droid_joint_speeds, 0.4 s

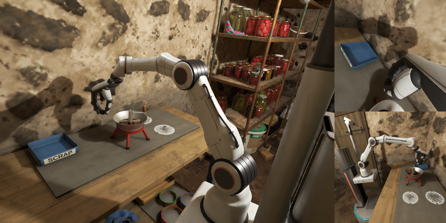R joints 15 35 68 7 55 -52, 805 -115 195, -1 -1 -100, 98 22 -1, 20, tips 20 44 177, 35 84 178, 8 87 178, -14 61 80, -31 60 72. Torso joints 426. Base. Camera -15 600 662, 46 -80 -39, -85 -53 8

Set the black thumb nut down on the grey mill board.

[-0.20, 0.24, 0.11, -0.22, -0.59, 0.88, 0.96, 0.003, 0.001, 0.000, 0.000, 0.000, 0.000, 0.000, 0.000, 0.000, 0.000, 0.000, 0.000, 0.000, 0.000, 0.000, 0.000, 0.000, 0.000, 0.000]
